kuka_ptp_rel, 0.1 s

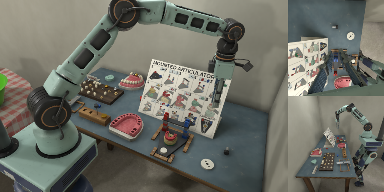R joints 25 43 -35 68 23 75 16, 458 -424 1097, 0 -2 -100, -96 -28 1, 21. Torso joints 415. Base. Camera -292 -498 1586, 73 39 -56, 47 -88 1

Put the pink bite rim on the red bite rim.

PTP_REL {A1 -0.28, A2 -0.55, A3 -0.05, A4 -0.04, A5 -0.34, A6 0.52, A7 -0.09}
